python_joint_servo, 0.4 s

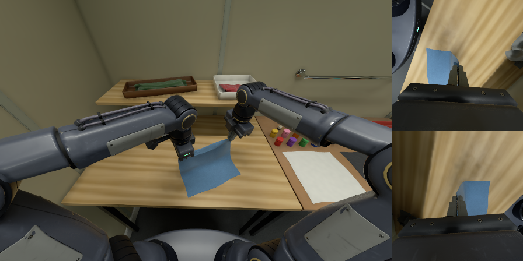R joints -12 14 9 90 -21 75 -90, 457 -153 145, 15 7 -99, -89 -42 -17, 2. L joints -38 13 7 100 -25 80 -15, 360 56 144, 16 7 -99, 89 41 17, 2. Torso joints 309. Base. Head 0 42. Camera 55 0 550, 74 0 -67, 0 -100 0
right.servo_j([-0.208, 0.241, 0.165, 1.564, -0.366, 1.307, -1.579])
right.gripper.move(0.002)
left.servo_j([-0.659, 0.220, 0.115, 1.739, -0.444, 1.391, -0.268])
left.gripper.move(0.002)
torso.move(0.309)
base.move(0.000, 0.000, 0.000)
head.move(-0.001, 0.735)

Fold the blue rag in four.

right.servo_j([-0.182, 0.321, 0.155, 1.624, -0.391, 1.047, -1.559])
right.gripper.move(0.005)
left.servo_j([-0.619, 0.266, 0.066, 1.835, -0.602, 1.192, -0.235])
left.gripper.move(0.005)
head.move(-0.001, 0.736)
